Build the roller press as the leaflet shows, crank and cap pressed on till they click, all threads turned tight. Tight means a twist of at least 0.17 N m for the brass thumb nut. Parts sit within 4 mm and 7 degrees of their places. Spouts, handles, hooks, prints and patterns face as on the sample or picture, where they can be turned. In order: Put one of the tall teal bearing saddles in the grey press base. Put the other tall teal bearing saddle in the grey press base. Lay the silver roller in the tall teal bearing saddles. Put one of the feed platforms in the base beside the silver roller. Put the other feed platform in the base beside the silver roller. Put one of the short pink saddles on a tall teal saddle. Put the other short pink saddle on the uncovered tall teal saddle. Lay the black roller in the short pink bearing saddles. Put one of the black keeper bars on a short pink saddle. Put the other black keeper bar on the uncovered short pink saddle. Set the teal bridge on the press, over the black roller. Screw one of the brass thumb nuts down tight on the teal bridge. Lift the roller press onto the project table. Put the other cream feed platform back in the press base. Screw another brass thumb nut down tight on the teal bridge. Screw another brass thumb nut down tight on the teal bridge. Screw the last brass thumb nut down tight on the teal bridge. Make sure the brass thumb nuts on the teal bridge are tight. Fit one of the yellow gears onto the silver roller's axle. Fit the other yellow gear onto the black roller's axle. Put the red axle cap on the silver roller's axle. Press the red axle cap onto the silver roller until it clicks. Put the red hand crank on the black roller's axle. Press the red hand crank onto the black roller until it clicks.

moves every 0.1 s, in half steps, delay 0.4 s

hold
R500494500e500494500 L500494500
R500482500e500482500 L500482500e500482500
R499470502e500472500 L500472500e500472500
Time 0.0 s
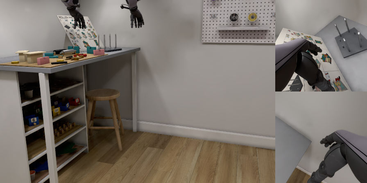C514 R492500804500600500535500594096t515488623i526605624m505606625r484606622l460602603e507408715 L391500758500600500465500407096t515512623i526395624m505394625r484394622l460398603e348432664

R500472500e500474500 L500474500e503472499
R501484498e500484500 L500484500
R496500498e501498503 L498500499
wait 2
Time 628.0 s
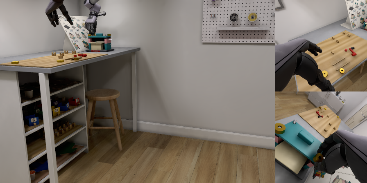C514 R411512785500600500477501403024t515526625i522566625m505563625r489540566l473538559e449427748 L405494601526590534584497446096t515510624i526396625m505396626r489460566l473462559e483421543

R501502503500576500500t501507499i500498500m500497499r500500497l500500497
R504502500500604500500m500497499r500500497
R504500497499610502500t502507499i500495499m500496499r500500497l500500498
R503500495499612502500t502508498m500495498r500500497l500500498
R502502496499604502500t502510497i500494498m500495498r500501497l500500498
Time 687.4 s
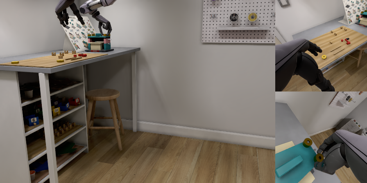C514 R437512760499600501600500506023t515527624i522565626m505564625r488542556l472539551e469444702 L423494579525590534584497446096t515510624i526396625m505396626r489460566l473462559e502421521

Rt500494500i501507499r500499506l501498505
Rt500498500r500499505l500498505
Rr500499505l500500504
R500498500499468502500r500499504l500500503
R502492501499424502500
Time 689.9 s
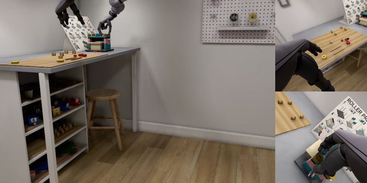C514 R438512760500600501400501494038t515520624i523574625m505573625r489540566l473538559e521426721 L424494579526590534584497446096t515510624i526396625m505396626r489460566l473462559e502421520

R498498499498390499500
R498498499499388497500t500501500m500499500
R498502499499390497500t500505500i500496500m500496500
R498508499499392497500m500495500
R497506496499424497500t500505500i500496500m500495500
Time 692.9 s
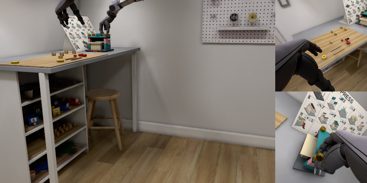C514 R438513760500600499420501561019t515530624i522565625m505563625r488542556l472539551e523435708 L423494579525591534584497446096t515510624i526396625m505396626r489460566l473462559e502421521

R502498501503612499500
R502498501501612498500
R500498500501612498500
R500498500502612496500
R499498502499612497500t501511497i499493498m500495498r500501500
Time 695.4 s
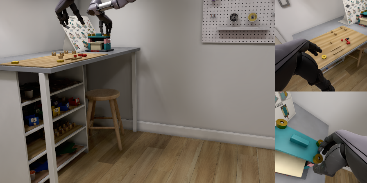C514 R437511760501600499544501590038t515520624i523574625m505573625r489540566l473538559e491449693 L423494578526590534584496446096t515510624i526396625m505396626r489460566l473462559e502421520

R500498500499388502500
R502498501498392504500
R499498502498404504500
R499498502499416502500
R499500502499420502500
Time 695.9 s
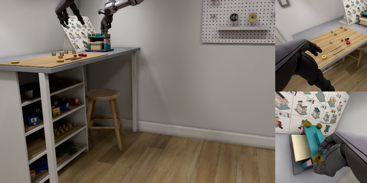C514 R438512760502600500447501585038t515520624i523574625m505573625r489540566l473538559e517442698 L423494578526590534584496446096t515510624i526396625m505396626r489460566l473462559e502421520

R501498503497420501500
R499496502497420501500
R499498502497414501500
R497498501497406501500
R496496500497396501500
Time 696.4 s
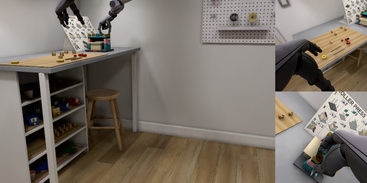C514 R438512760501600500402501517038t515520624i523574625m505573625r489540566l473538559e523429715 L424494579526590534584497446096t515510624i526396625m505396626r489460566l473462559e502421520

R496496500497392501500
R498498499497388501500
R498498499498388499500
R498500499499388497500t500503500i500498500m500497500
R496504498499388497500t500505500i500496500m500495500
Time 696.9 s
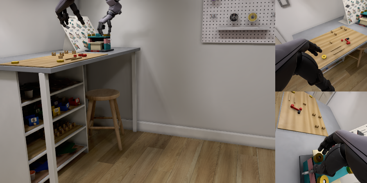C514 R438512760500600501423501437038t515520624i523574625m505573625r489540566l473538559e508427726 L424494579525591534584497446096t515510624i526396625m505396626r489460566l473462559e502421521

R497506496497406496500t500505500
R497502496497446496500t500504500i500496500m500495500
Rt500504500i500496500m500495500
Rt500504500i500496500m500495500
Rt500504500i500496500m500495500
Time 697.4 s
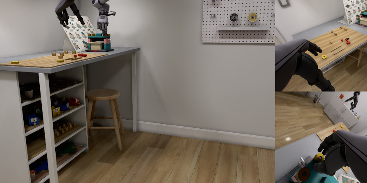C514 R438513761499600500513500401032t515524624i523571625m505570625r489540566l473538559e472430724 L423494579525591534584497446096t515510624i526396625m505396626r489460566l473462559e502421521

Rt500499500i500496500m500501500
Ri500496501m500501500
R500500500502518501500t500503499i500501500m500498499
R500502500502560501500t501509498i500498499m500494498r500500499l500500499
R502502501502594501500t501511498i500496498m500494498r500500497l500500497
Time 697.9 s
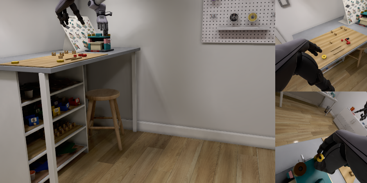C514 R438513760500600499527499404022t515527625i522565625m505564626r489540566l473538559e463429723 L424494579525590534584497446096t515510624i526396625m505396626r489460566l473462559e502421521

R502500501502608501500t501511498i500495499
R503498499499612502500t501511497i499493498m500494498r500500497l500500498
R503498499498614504500t501512497m500493498r500500497l500500498
R502500501498612504500t502514496i499492498m500492497l500500498
R502500501501610503500r500500497l500500498
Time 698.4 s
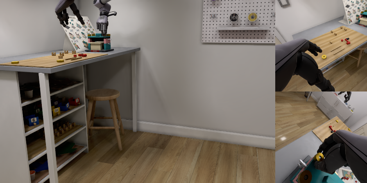C514 R437513760501600501480501402020t515529624i522565625m505563625r489540564l473538557e476431725 L423494579526590534584497446096t515510624i526396625m505396626r489460566l473462559e502421520

R502500501501606503500l500501498
R503500499501594503500t502514496r500501497l500501498
R503500499501586503500
R501500498501580503500m500492497r500501498l500501498
R500500500501580503500
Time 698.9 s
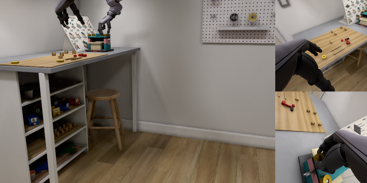C514 R438513760502600501406502465019t515530624i522565625m505563625r489540559l473538554e511427725 L424494579526590534584496446096t515510624i526396625m505396626r489460566l473462559e502421520

R500498500502580501500
R500498500502584501500r500501499l500501499
R500500500502594501500
R500500500503602499500
R500500500503608499500
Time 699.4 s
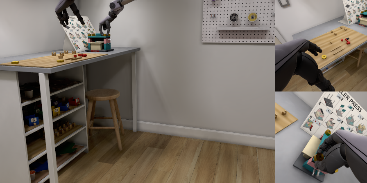C514 R438513760500600499409501541019t515530624i522565625m505563625r488542556l472539551e523432713 L424494578526591534584496446096t515510624i526396625m505396626r489460566l473462559e502421521

R500498500503612499500
R500498500503612499500
R499498502501610498500
R499498502501612498500
R500498500501612498500
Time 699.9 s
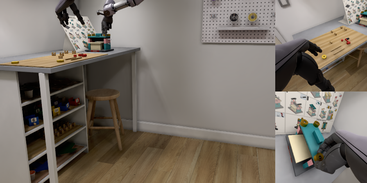C514 R438513760499600499476500597019t515530624i522565625m505563625r488543556l472540551e515444697 L424494578525591534584497446096t515510624i526396625m505396626r489460566l473462559e502421521

R500498500501614498500
R500498500499612497500t501508498i500496499m500496499
R502498501499612497500t500501500i500499500m500499500
R502498501499592497500t500499500i500501500m500501500
R500498500499550497500
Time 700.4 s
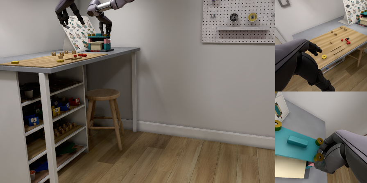C514 R437513760499600500571501571019t515529624i522564625m505562625r488543556l472540551e488449693 L423494578525591534584497446096t515510624i526396625m505396626r489460566l473462559e502421521

R500498500t501500500i500501500m500501500
Rt501500500i500502500m500501500
Rt500496500i500505500m500504500
Rt500492500i501507500m500509500r500498504l500498504
Rt500493500r500497506l500499504
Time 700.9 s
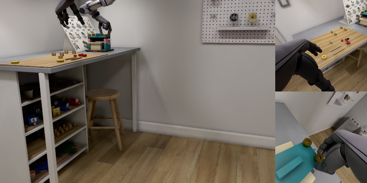C514 R437513760500600501600500506023t515527625i522566626m505564625r488543556l472540551e468443703 L424494579525590534584497446096t515510624i526396625m505396626r489460566l473462559e502421521

Rt500497500r500498508l500499504
Rl500499505
R500496500499472502500t500501500r500500504
R502492501499428502500l500499503
R504492497498398499500
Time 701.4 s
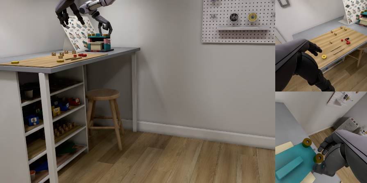C514 R438513760500600501600500506038t515520625i523573626m505572626r489540560l473539554e467443703 L424494579526590534584497446096t515510624i526396625m505396626r489460566l473462559e502421520

R501496498500390500500l500500501
R499498502502388501500
R502500501502388501500
R502500501500388500500
R500500500499390502500
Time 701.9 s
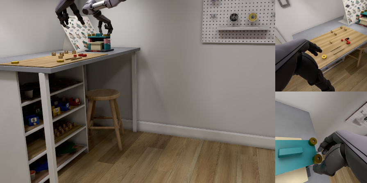C514 R438511760500600499582500557038t515520625i523573626m505573626r489540566l473537559e478447697 L424494578526590534584496446096t515510624i526396625m505396626r489460566l473462559e502421520

R500500500501388503500
R500500500501386503500
R500498500499390502500
R500498500499392502500
R501498503498400504500
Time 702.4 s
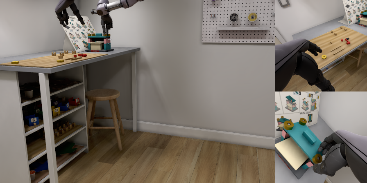C514 R438511760501600499494501600038t515520625i523573626m505573626r489540566l473538559e505448693 L423494579526590534584496446096t515510624i526396625m505396626r489460566l473462559e502421520

R499498502498410504500
R501498503499420502500
R501500503498422499500
R499498502497422501500
R497496501497420501500
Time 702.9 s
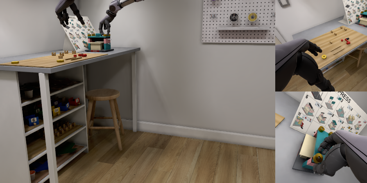C514 R438512760501600500414500551038t515520625i523573626m505573626r489540566l473538559e523435707 L424494579526590534584497446096t515510624i526396625m505396626r489460566l473462559e502421520

R499498502498412499500
R497498501497400501500
R496496500497392501500
R498496499497390501500
R498498499498390499500
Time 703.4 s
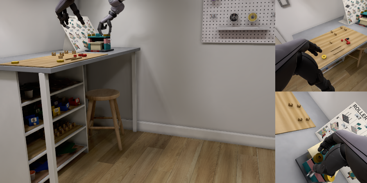C514 R438512760501600501402501480038t515520625i523573626m505573626r489540566l473538559e519425723 L424494579526590534584497446096t515510624i526396625m505396626r489460566l473462559e502421520

R498498499499390497500t500502500i500498500m500498500
R496502498499390497500t500505500i500495500m500495500
R496508498497390496500t500506500i499494500m500495500
R497504496497424496500t500505500i499494500m500494500
R498498495497468496500t500505500i499494500m500494500
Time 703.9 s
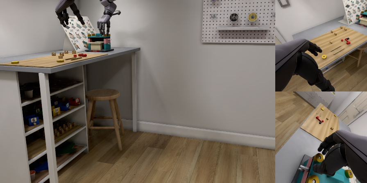C514 R438512761499600501463501407038t515520625i523573626m505573626r489540566l473538559e492430726 L424494579525591534584497446096t515510624i526396625m505396626r489460566l473462559e502421521

Rt500505500i499494500m500494500
R498500499501500498500t500500499i499494500m500494500
Rt500503499i500498499m500498499
Rt500510498i500495498m500496498r500500499l500500499
R499500502500504500500t501518495i499493497m500494496r500500497l500500497
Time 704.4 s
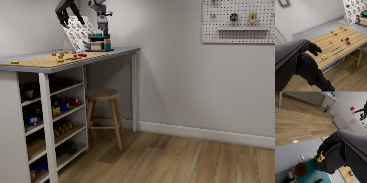C514 R438513760499600499527499404022t515527625i522564626m505565626r489540566l473538559e465429723 L424494579526590534584496446096t515510624i526396625m505396626r489460566l473462559e502421521

R499502502500540500500t503528490i499486495m500488494
R499502502503586499500t505540481i498479491m500481490r500500497l500500498
R501500503502610501500i498478491r500500497l500500498
R501500503501618503500l500500498
R501500503499620502500r500500497l500500498
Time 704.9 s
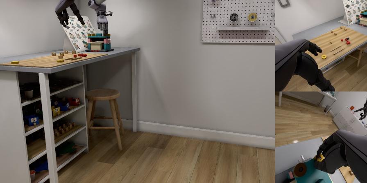C514 R438513760500600500522500403019t515529624i522563625m505563625r489540564l473538557e465429723 L423494579525590534584497446096t515510624i526396625m505396626r489460566l473462559e502421520

R499500502499618502500m500480490l500501498
R499500502502614501500r500501497l500501498
R502500501502602501500
R502500501501594503500l500501498
R502500501501586503500r500501499
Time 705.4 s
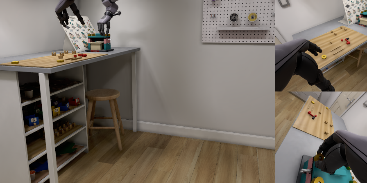C514 R438513760501600500429501430017t514530624i522563625m505563625r489540559l473538554e496430726 L424494578526590534584496446096t515510624i526396625m505396626r489460566l473462559e502421520

R500500500502580501500
R500500500502580501500
R500500500502582501500r500502499l500501499
R500500500502584501500
R500500500500588500500
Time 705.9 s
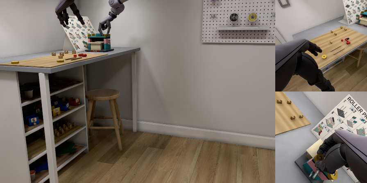C514 R438513760501600500401501510017t514530624i522563625m505563625r488541556l472539552e520428720 L423494578526590534584496446096t515510624i526396625m505396626r489460566l473462559e502421520

R500500500500604500500
R502500501503614499500
R502500501503620499500
R503500499501604498500
R503498499501570498500
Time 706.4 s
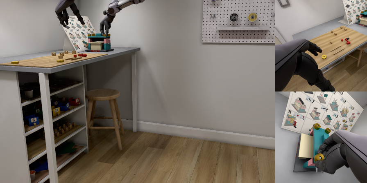C514 R437513760500600499437501577017t514530624i522563625m505563625r488543555l472540551e521438703 L423494579525591534584497446096t515510624i526396625m505396626r489460566l473462559e502421521

R503498499501544498500
R503498499501534498500
R501500498499532497500
R501498498498532499500t507538481m500480490
R503498499500532500500
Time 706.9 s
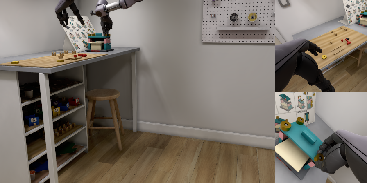C514 R437513761499600500517500599017t514531624i522563625m505563625r488543555l472540551e503448692 L423494579525591534584497446096t515510624i526396625m505396626r489460566l473462559e502421521

R501498498500532500500
R501498498499532497500
R501498498498532499500
R501498498500534500500
R501500498500534500500
